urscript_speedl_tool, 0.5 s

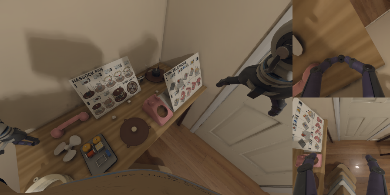R 299 241 205, 41 85 34, 64 0 -77, 126, tips 0 -74 146, 0 74 147. L -643 619 178, -1 100 0, -99 -1 -14, 13, tips 0 16 145, 0 -14 146. Base. Camera 1461, 0 77 64, 100 0 0

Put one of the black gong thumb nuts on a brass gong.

speedl(in_tool([0.000, 0.000, 0.000, 0.00, 0.00, 0.00]), a=5) # right
rq_move(0) # right
set_thumb([0.000, 0.000, 0.000]) # right
set_index([0.000, 0.000, 0.000]) # right
speedl(in_tool([0.056, -0.235, -0.041, 0.00, 0.00, -1.34]), a=5) # left
rq_move(254) # left
set_thumb([0.000, 0.000, 0.000]) # left
set_index([0.000, 0.000, 0.000]) # left
set_base([0.000, 0.000, 0.000])
